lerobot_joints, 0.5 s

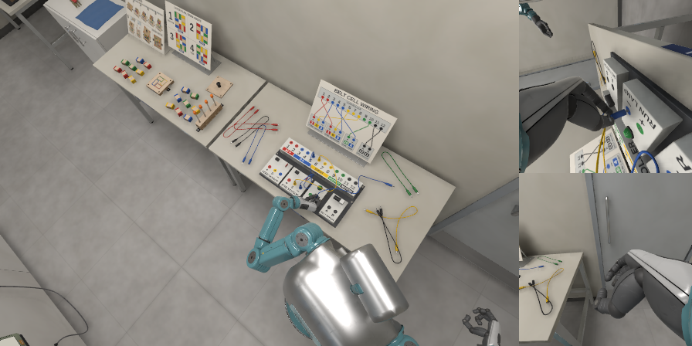R joints 70 111 -72 131 126 -27 18, 378 -323 1058, 6 71 -70, 100 -8 0, 9, tips 17 30 106, 18 64 108, 6 44 74. L joints -42 10 53 133 98 -62 -131, 269 407 901, 80 24 -55, -29 96 0, 0, tips 11 -37 125, 16 -53 126, 7 -44 69. Torso joints 298. Base. Camera -99 71 2387, 13 39 -91, 80 -58 -13
{"right_j1.pos": 69.9, "right_j2.pos": 110.9, "right_j3.pos": -71.9, "right_j4.pos": 130.6, "right_j5.pos": 125.6, "right_j6.pos": -27.1, "right_j7.pos": 18.4, "right_grip.pos": 9, "right_thumb_x.pos": 17.4, "right_thumb_y.pos": 29.8, "right_thumb_z.pos": 106.4, "right_index_x.pos": 17.6, "right_index_y.pos": 64.1, "right_index_z.pos": 107.7, "right_middle_x.pos": 6.3, "right_middle_y.pos": 43.7, "right_middle_z.pos": 74.4, "left_j1.pos": -42.5, "left_j2.pos": 10.3, "left_j3.pos": 53.1, "left_j4.pos": 132.7, "left_j5.pos": 97.8, "left_j6.pos": -61.8, "left_j7.pos": -131.0, "left_grip.pos": 0, "left_thumb_x.pos": 11.0, "left_thumb_y.pos": -36.6, "left_thumb_z.pos": 124.5, "left_index_x.pos": 16.3, "left_index_y.pos": -52.9, "left_index_z.pos": 126.0, "left_middle_x.pos": 6.5, "left_middle_y.pos": -43.6, "left_middle_z.pos": 68.6, "t1.pos": 298.1, "forward.pos": 0.0, "left.pos": 0.0, "turn_left.pos": 0.0}

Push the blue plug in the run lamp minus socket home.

{"right_j1.pos": 69.6, "right_j2.pos": 110.7, "right_j3.pos": -71.3, "right_j4.pos": 130.7, "right_j5.pos": 125.0, "right_j6.pos": -27.1, "right_j7.pos": 19.2, "right_grip.pos": 9, "right_thumb_x.pos": 17.4, "right_thumb_y.pos": 30.2, "right_thumb_z.pos": 106.0, "right_index_x.pos": 17.6, "right_index_y.pos": 63.8, "right_index_z.pos": 107.1, "right_middle_x.pos": 5.5, "right_middle_y.pos": 43.8, "right_middle_z.pos": 74.2, "left_j1.pos": -41.8, "left_j2.pos": 11.0, "left_j3.pos": 52.1, "left_j4.pos": 131.0, "left_j5.pos": 96.7, "left_j6.pos": -61.8, "left_j7.pos": -131.2, "left_grip.pos": 0, "left_thumb_x.pos": 15.2, "left_thumb_y.pos": -42.3, "left_thumb_z.pos": 123.2, "left_index_x.pos": 17.4, "left_index_y.pos": -47.9, "left_index_z.pos": 124.0, "left_middle_x.pos": 6.5, "left_middle_y.pos": -43.6, "left_middle_z.pos": 70.6, "t1.pos": 297.7, "forward.pos": 0.0, "left.pos": 0.1, "turn_left.pos": 0.0}
